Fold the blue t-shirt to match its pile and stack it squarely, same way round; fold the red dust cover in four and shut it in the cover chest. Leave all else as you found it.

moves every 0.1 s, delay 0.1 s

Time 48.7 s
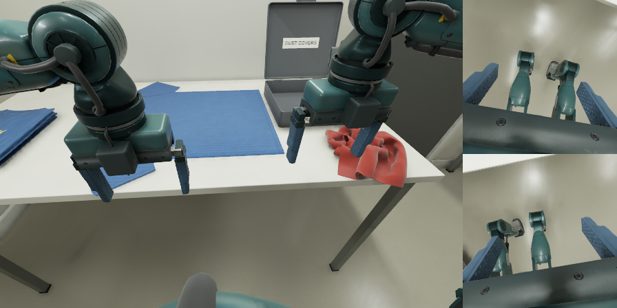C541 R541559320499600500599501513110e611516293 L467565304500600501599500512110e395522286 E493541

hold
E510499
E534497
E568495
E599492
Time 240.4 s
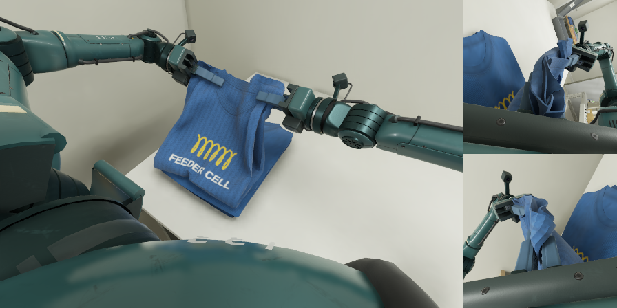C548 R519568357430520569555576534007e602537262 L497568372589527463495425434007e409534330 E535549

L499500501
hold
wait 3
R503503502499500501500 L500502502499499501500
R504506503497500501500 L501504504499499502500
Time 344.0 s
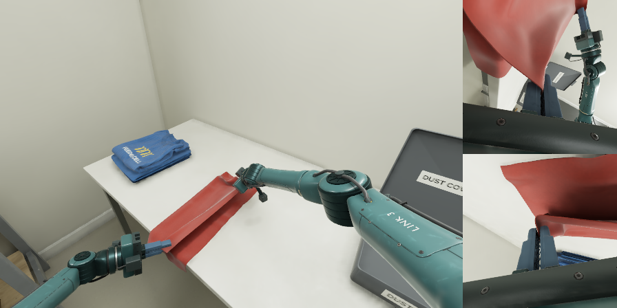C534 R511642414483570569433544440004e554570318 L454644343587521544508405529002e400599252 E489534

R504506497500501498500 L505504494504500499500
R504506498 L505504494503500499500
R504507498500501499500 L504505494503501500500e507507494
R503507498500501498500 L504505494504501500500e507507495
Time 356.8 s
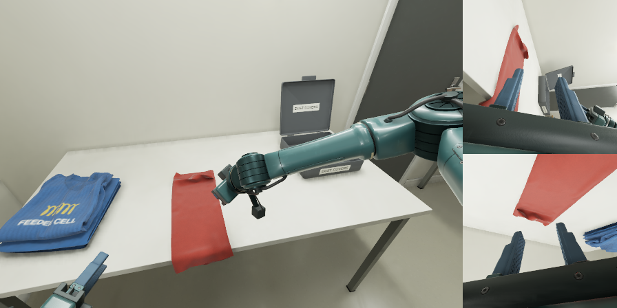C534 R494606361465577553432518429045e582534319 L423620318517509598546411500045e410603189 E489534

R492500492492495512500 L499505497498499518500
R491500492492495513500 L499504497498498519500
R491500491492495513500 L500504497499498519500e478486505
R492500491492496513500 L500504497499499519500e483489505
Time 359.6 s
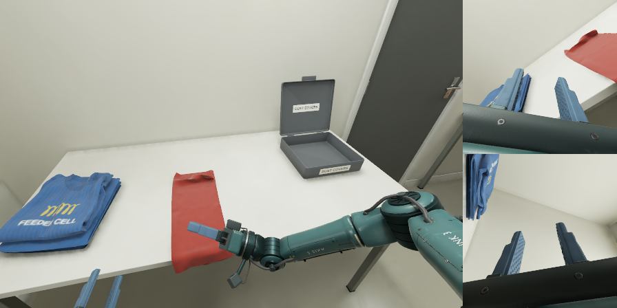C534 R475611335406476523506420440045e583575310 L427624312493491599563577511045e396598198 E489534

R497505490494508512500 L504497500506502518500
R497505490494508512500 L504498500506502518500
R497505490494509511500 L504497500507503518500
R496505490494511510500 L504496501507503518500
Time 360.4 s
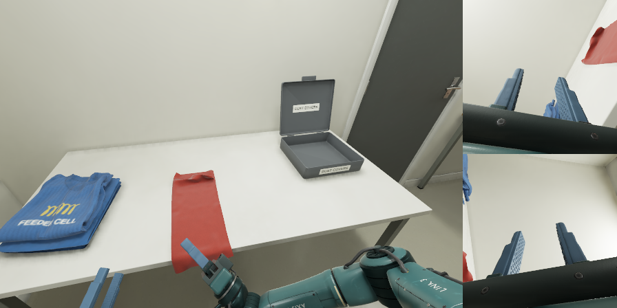C534 R472616326430457557514414452045e573600295 L431621313512470595513595529045e394599204 E489534

R498505492494512503500e488515486 L504496501509504516500
R497505490494510501500 L504497501508504515500
R497507488495508500500 L504496501507503512500
R498506491497505500500 L503497500505502508500
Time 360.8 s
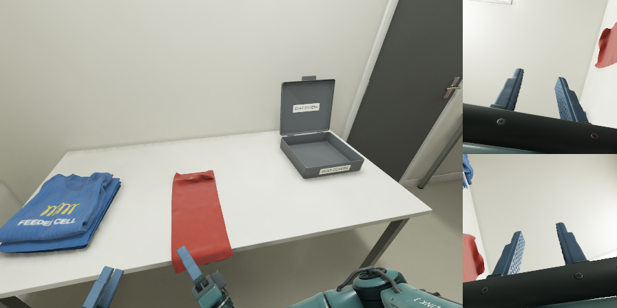C534 R471618321442461571509410457045e569606288 L433619313524462590494591540045e392598208 E489534

R499503496 L501499500
hold
hold
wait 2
L501500500e511507490
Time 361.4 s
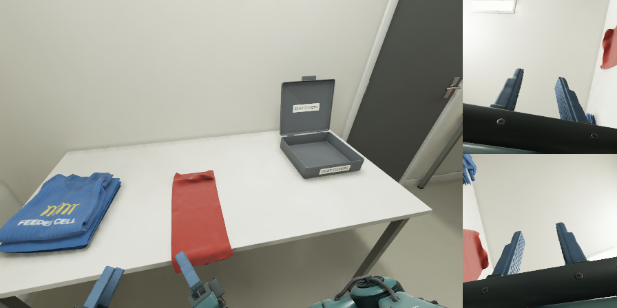C534 R470619320443461572508410458045e568606287 L433619313526462589492591542045e392598208 E489534

Le520512483
L501500500e523513483
Le524512484
Le525512486
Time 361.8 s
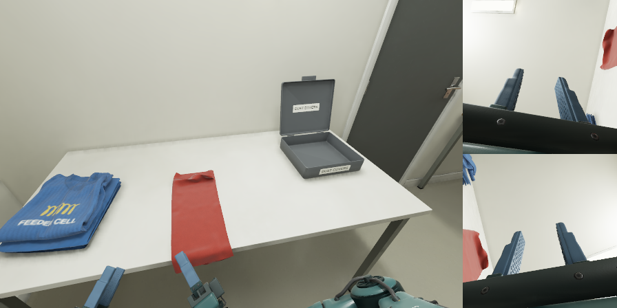C534 R470619320443461572508410458045e568606287 L434619313526462589492590542045e399602203 E489534

Le526511488
L500500500e527511489
Le527510491
L500500500500500499500e523509494
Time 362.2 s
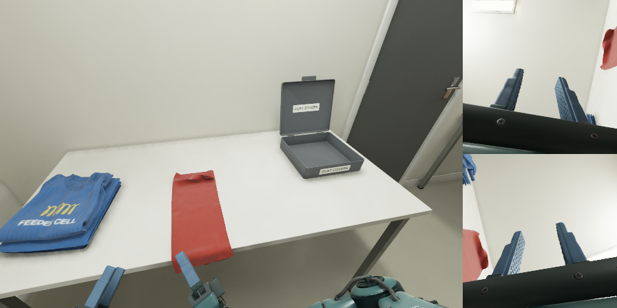C534 R470619320443461572508410458045e568606287 L434619313526462589491590542045e410607197 E489534

Le513505497
hold
hold
hold
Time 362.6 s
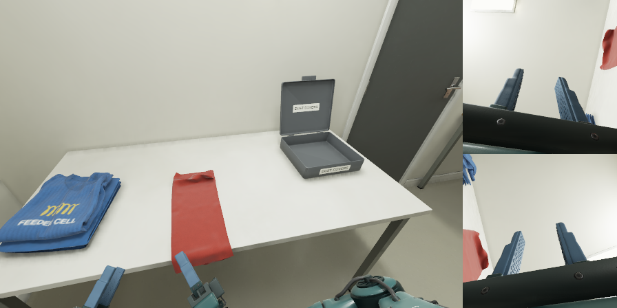C534 R470619320443461572508410458045e568606287 L433619313526462589492591542045e416609195 E489534

R500501500 L500501500
R500506500e501505501 L500506500e500506500
R500512500e501512501 L500512501e500513500
R500518500e501518500 L500518501e500519500
R500522500e500521499 L500522500e501521501
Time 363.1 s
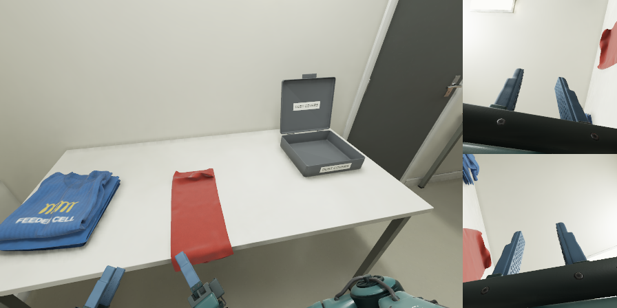C534 R470619320443461572508410458045e568605288 L433619313526462589492591542045e416608196 E489534

R500526500e499522499 L500526500e501522501
R500524500e499521499 L500524500e501521501
R500522500e500520500 L500522500e500520500
R500521500e500520500 L500521500e500520500
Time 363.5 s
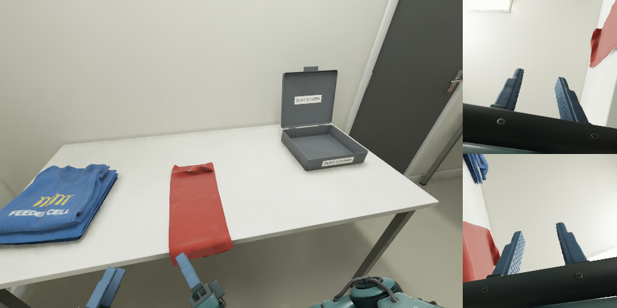C534 R470621320443461572508410458045e568606287 L433621313526461589492591542045e417609196 E489534

R500518500e501520500 L500519500e499519499
R500518500e501520500 L500519500e500519499
R500520500e501520500 L500520500e500520499
R500521500e500520500 L500520500e500520499
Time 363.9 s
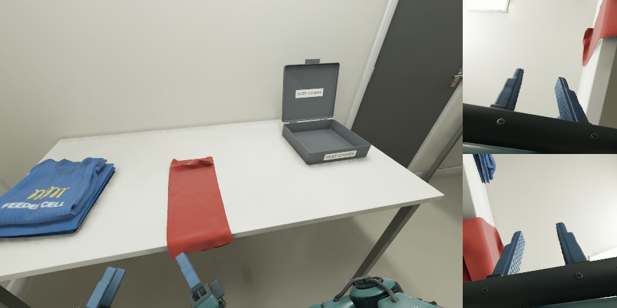C534 R470621320443461572508410458045e568606287 L433621313526461589492591542045e417608196 E489534

R500521500e500520500 L500520500e500520500
R500519500e501519501 L500519500e500519499
R500519500e501520500 L500520500e500520500
R500520500e501520500 L500521500e500520500
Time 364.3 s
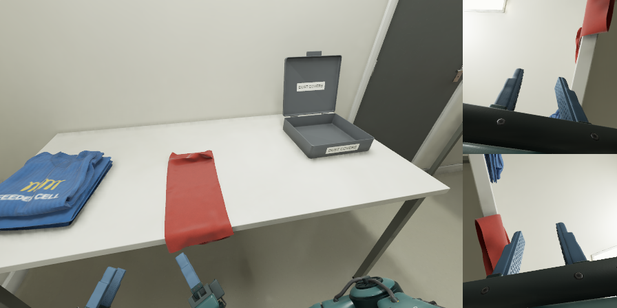C534 R470621320443461572508410458045e568606287 L433621313526461589492591542045e417609196 E489534

R500519500e501520500 L500519500e500520499
R500515500e502519502 L500514500e499519498
R500509500e502513502 L500509500e498513497
hold
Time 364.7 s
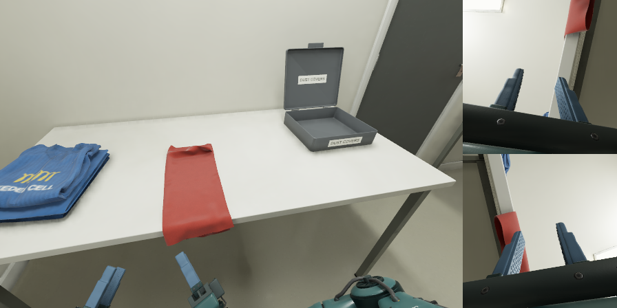C534 R470619320443461572508410458045e568606287 L433619313526462589492591542045e417608196 E489534

hold
L500500500
hold
hold
R503501501499500500540 L502501500500500500540
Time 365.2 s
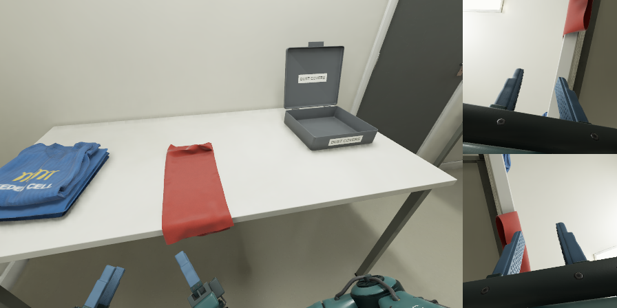C534 R470619320443461572508410458045e568606288 L433619313526461589492591542045e416609196 E489534

R506502502 L505502501499500500500
R509503503499500499500 L508502502
R512503503498500499500 L510502503498500500500
R516504504498500500500 L512504504498500500500
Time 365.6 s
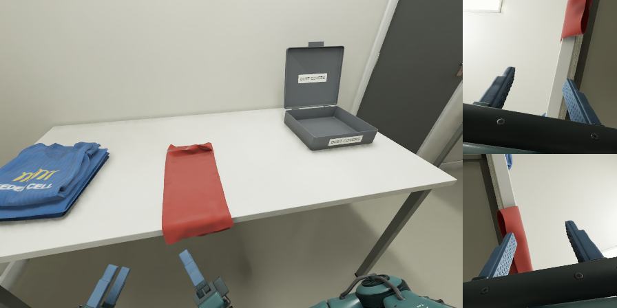C534 R473620321442463573508409460073e571606288 L436620314526463589492591541071e417610196 E489534

R518505506498500500500 L514505504498500500500
R519505507497500499500 L515504505497500499500
R520505507497500499500 L515503506497500499500
R520505507497500500500 L516504506497500500500
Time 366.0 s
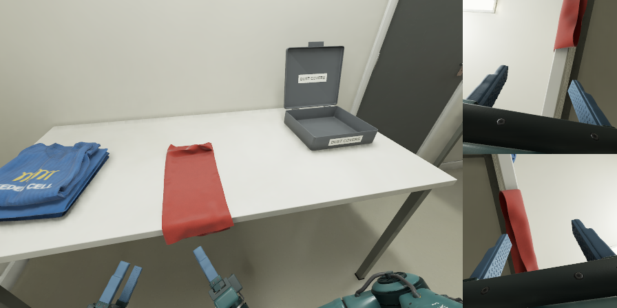C534 R481622324442467574507407464085e577604288 L442621316525466591493593537085e421611196 E489534

R518504507497500500500 L515504506496500500500
R516504507497500499500 L514503506497500499500
R515504507497500499500 L514503506497500499500
R513503507497500500500 L513503506497500500500
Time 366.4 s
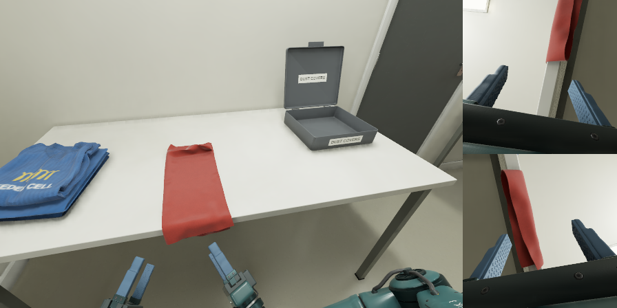C534 R489624327442471576506405468085e584601288 L449623319525470592494594533085e425613198 E489534

R512502507497500500500 L512501506497500500500
R510502506497500499500e508492504 L511501507497500499500
R507502505497500499500 L511502507497500499500
R505502505497500499500 L510502506497500499500
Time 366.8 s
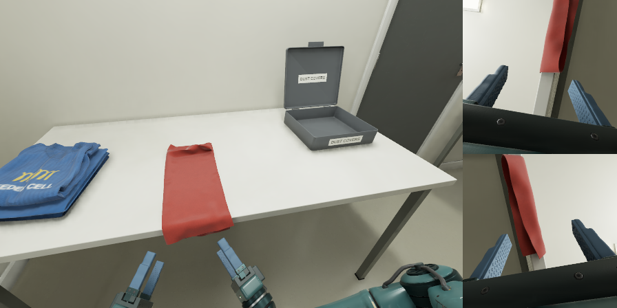C534 R494625330442475577505404472085e589598289 L454624322524474593495596528085e428614199 E489534

R503501505497500500500 L509501506497500500500
R501501506497500500500 L509500507497500500500
R500501506 L508500508
R498500507499500499500 L507500510499500500500
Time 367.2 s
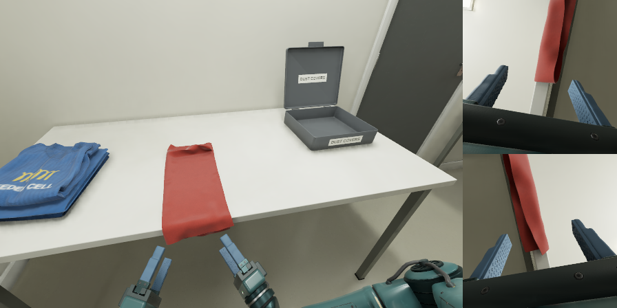C534 R495625332441478578505403477085e590596289 L458624324524478594495597524085e431615201 E489534

R497500509 L506500512499500500500
R497499512499500500500 L505499514499500500500
R496499514 L504499515499500500500
R495499515499500500500 L503499516
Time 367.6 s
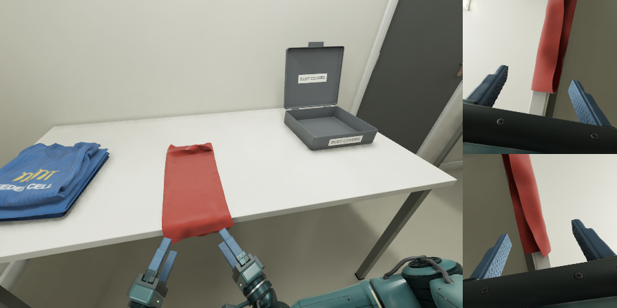C534 R494625337441479578505403478085e590596291 L460624330524479595495597523085e433617205 E489534

R495499516 L502499517499500500500
R495498516499500499500 L501498518499500499500
R495498516499500499500 L501498517
R495498514 L501498514499500500500
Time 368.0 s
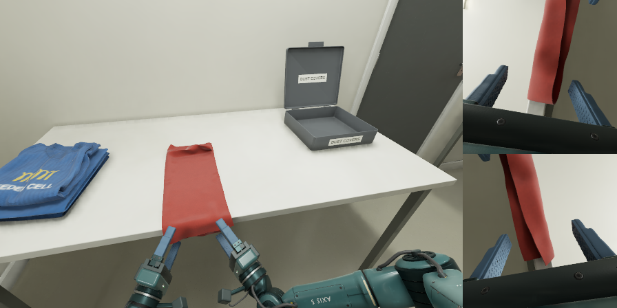C534 R492624344441481579504402479085e588595293 L461623338524480595496598522085e434618212 E489534

R496499511499500500500 L500498511
R497499508 L500499508
R497499505 L500499506
L500500503499500500500
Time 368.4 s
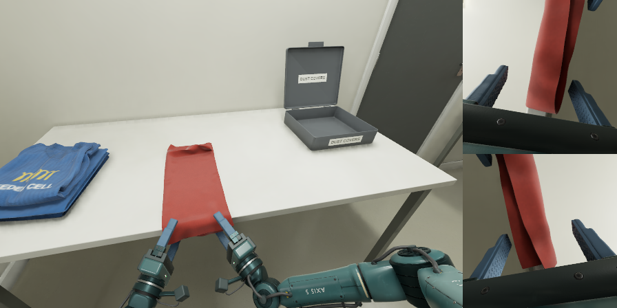C534 R490624348441482579504402480085e586594295 L461622342524481595496598521085e434619217 E489534

hold
hold
hold
L500499500
R501498500 L500498500
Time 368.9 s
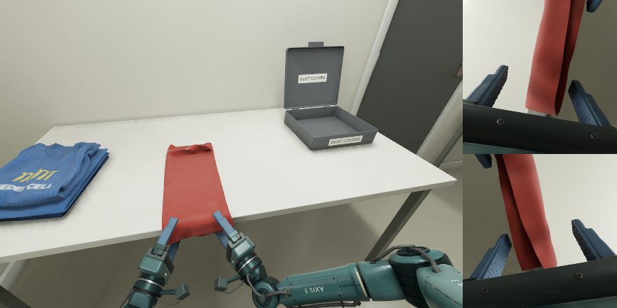C534 R490623348441482579504402480085e585594295 L461622343524481595496598520085e434619218 E489534

R501497500 L500497500
R500495500 L500495500
R500495499 L500495499
R501495499 L500495499
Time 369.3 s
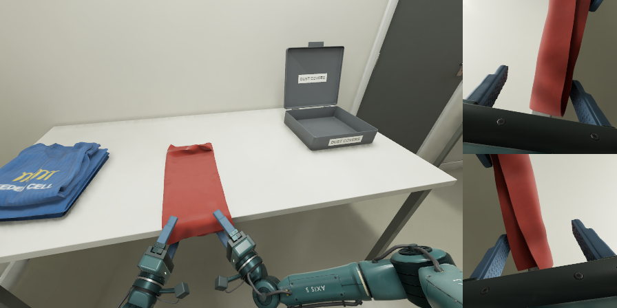C534 R490622348441481579504402480085e586594295 L461620343524481595496598520085e434619217 E489534

R501495499e502496503 L500495498
R501495498 L500495498
R501496497 L500496497
R501497497499500500500 L501496497499500499500
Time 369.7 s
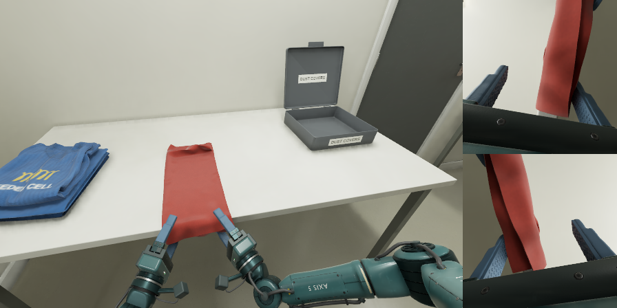C534 R491620347441482579504402480085e587593296 L461618342524481595496598520085e434619216 E489534

R500497496498500500500 L501497496498500499500
R500497496498500499500 L501497495498500500500
R501498495498500499500 L501497495498500500500
R501498495498500500500 L501499495498500500500
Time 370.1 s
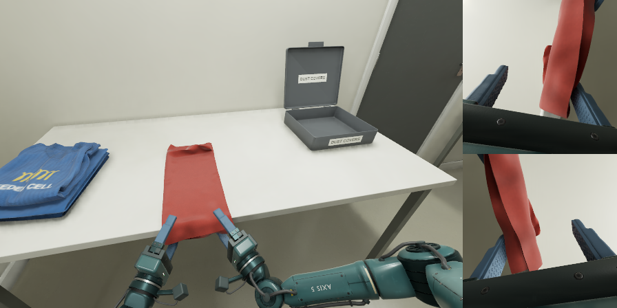C534 R491618346441484579503402483085e589592295 L462617340524484596496598518085e433618214 E489534

R501499495498500500500 L501499495498500499500
R501499496498500500500 L501499496498500499500
R501500497 L500499497
R500500498 L500500498499500500500
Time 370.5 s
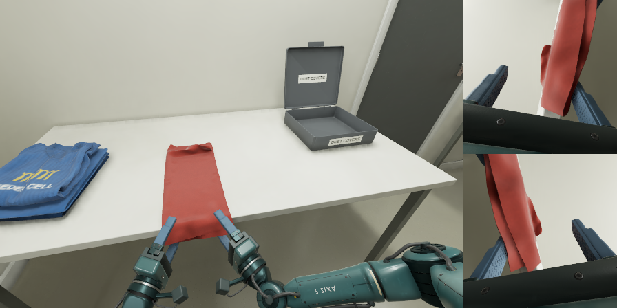C534 R491618344441487580503401486085e590592295 L462616338524486596497599515085e433618212 E489534

L500501499
hold
hold
R500500500499500499460 L500500500500500500460
R500500500499500499460 L500500500500500500460
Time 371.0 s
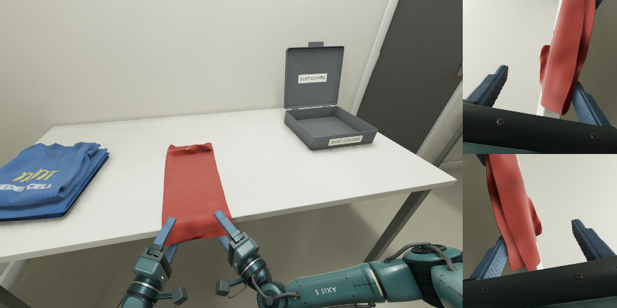C534 R491618343441487580503401486085e591592294 L462617338524487596497599514085e433618211 E489534

R500500500500500500460 L500500500500500500460
R500500500500500500460 L500500500500500500460
R500500500500500500464
hold
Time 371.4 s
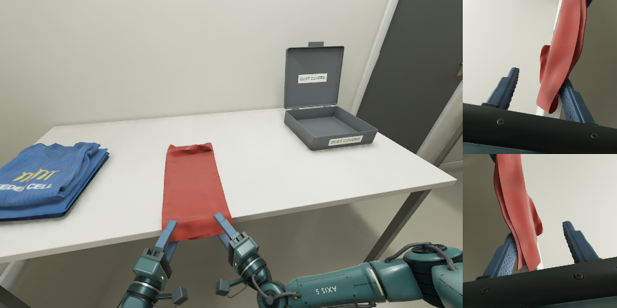C534 R491618343441488580502401487057e591592294 L462617338524487596497599514052e433618211 E489534

hold
hold
hold
hold
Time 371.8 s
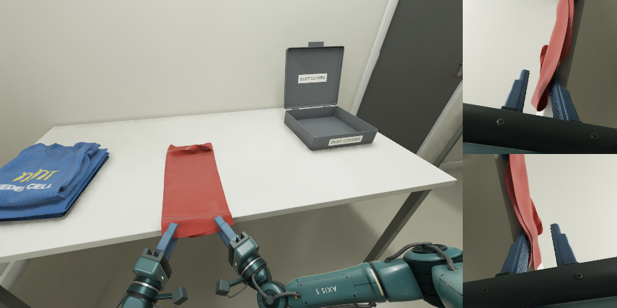C534 R491618343441488580502401487030e591592294 L462617338524487596497599514030e433618211 E489534

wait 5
R500500501 L500499501
L500499501500501500500
R500499501
hold
R500498500499500500500 L500499500499500500500
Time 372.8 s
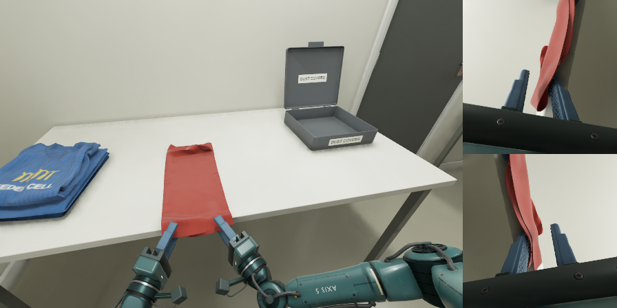C534 R491618344441488580502401487030e591591294 L462616338524487596497599514030e432618212 E489534

R500498500497500499500 L500498500498500500500
R500496501497500499500 L500496500497500499500
R500495501498499500500 L500496500497500499500
R500495500498499500500 L500496500498500500500
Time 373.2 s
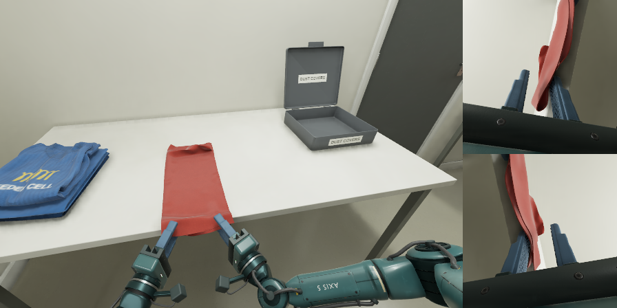C534 R491617344441491580502401490030e592591295 L462615338524490597498599510030e432618212 E489534

R500495500498500499500 L500496501498500500500
R500495500498500499500 L500495501498500499500
R500494501497500500500 L500494500497500499500
R500495501497500500500 L500495500497500500500
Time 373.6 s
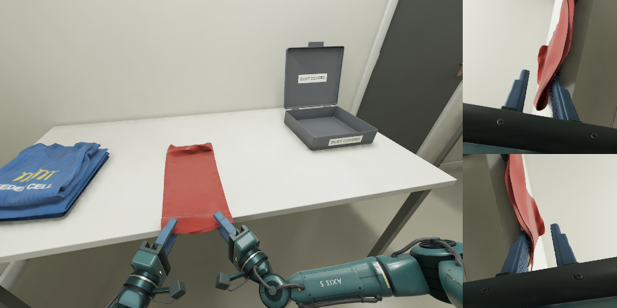C534 R491615344440494580501400494030e593589295 L462613338524493597499600507030e431618212 E489534

R500495501497500499500 L500495501497500500500
R500496502497500499500 L499497502497500499500
R499497502498500500500 L499498503498500499500
R499498503498500500500 L499498504498500500500
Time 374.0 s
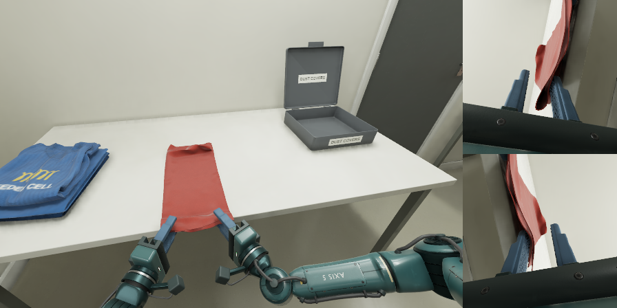C534 R491613345440498580500400498030e594587296 L462611339524498597500600503030e430618212 E489534

R499499505498500499500 L499498505498500500500
R499499506498500499500 L499499505498500500500
R499500506498500500500 L499500505498500500500
R499500505498500500500 L499499505498500499500
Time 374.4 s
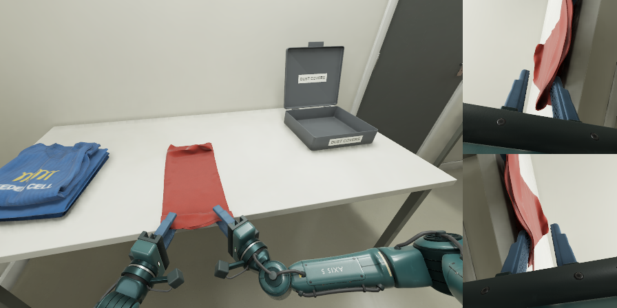C534 R491612347440501580499400501030e594586297 L462611341525500597500600500030e429618214 E489534

R499499505 L499500506
R499499505499500500500 L499500506499500500500
R499500504 L499500504499500500500
R499500503499500500500 L499499503
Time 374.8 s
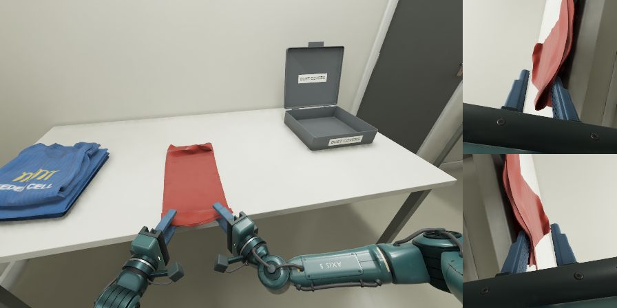C534 R490612349441503580499400503030e594586297 L461611343525502597501600498030e429618217 E489534

L499500501499500500500
hold
L500500500
hold
R500500500500500500470 L500500500500499500470
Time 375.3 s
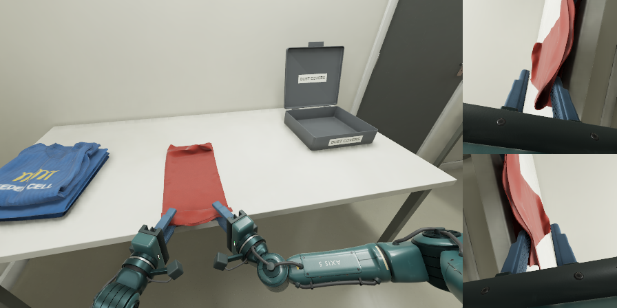C534 R490612349440503580499400504030e594586298 L461611344525503597501600496030e428618218 E489534

R500501501 L500500500
R500502501 L500501501
R500502501e498498503 L500502501
R500502501 L500502501
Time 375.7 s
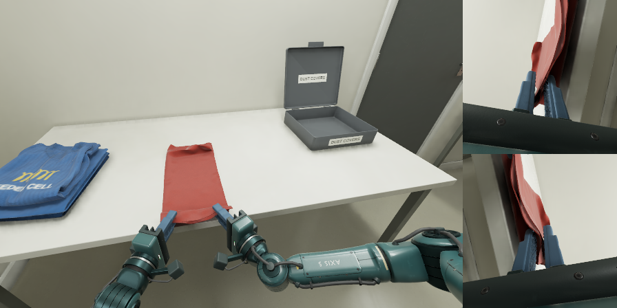C534 R490612350440503580499400504007e593586298 L461611344524503597501600496009e429618218 E489534

R500502502 L500502501
R499503501 L500502502
R499503501 L500503502
R500502501 L500503501
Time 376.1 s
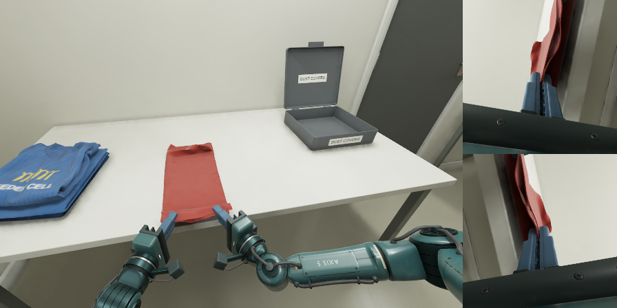C534 R490613350440503580499400504003e593585299 L461612344524503597501600496003e429618218 E489534

R500502501 L500502501
R500502501
R500501501 L499501500
hold
